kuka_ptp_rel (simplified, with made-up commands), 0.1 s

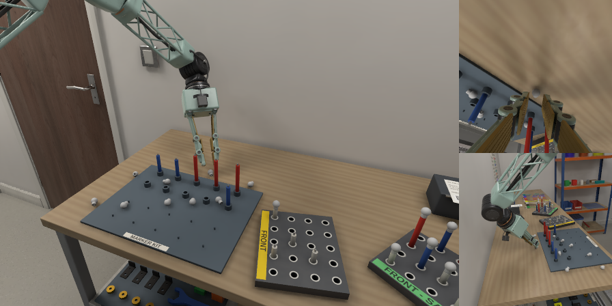R joints -22 51 82 -37 71 -45, 860 126 53, -4 -63 -78, 100 -6 0, 28. Torso joints 77. Base. Camera 639 -702 547, 30 82 -48, 94 -33 1

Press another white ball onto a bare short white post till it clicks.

PTP_REL {A1 0.24, A2 0.06, A3 0.46, A4 -0.23, A5 -0.53, A6 0.19}
